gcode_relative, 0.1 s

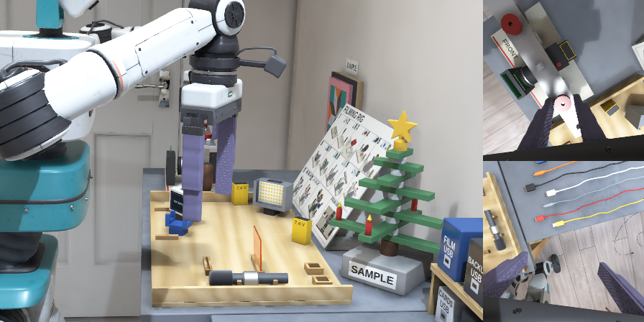R 329 -389 252, 0 0 -100, -42 -91 0, 128. L 419 478 169, 0 0 -100, 91 -42 0, 37. Base. Camera 219 -1315 535, 16 96 -24, 99 -15 5

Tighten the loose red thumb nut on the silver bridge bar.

T2 G91 G1 X0.0 Y-0.1 Z-0.4 A0.0 B0.1 C11.3 S37.1
